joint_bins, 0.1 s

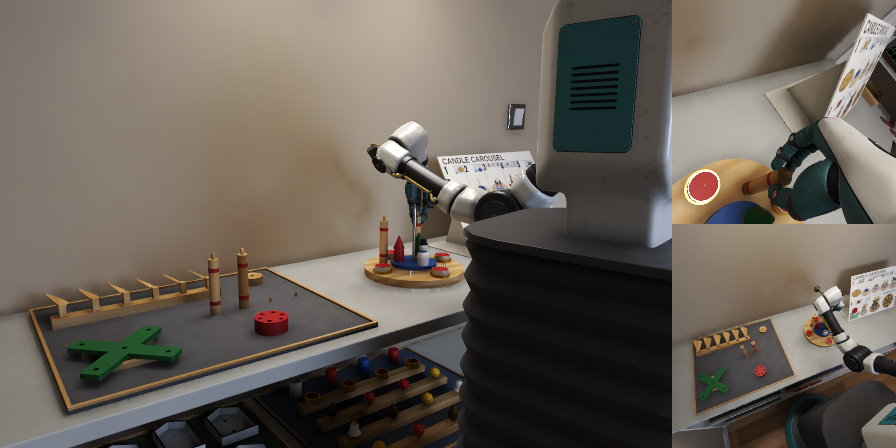R joints 37 -2 78 -37 -101 65, 550 -310 945, -1 3 -100, 26 -97 -3, 13, tips 14 32 124, 24 60 125, 6 61 125, -10 42 56, -22 42 51. Torso joints 377. Base. Camera -260 782 1205, 70 -69 -20, -70 -71 0

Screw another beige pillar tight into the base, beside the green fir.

120 135 144 153 138 92 48 128 127 128 128 129 128 128 129 128 128 128 128 128 128 128 128 128 128 128
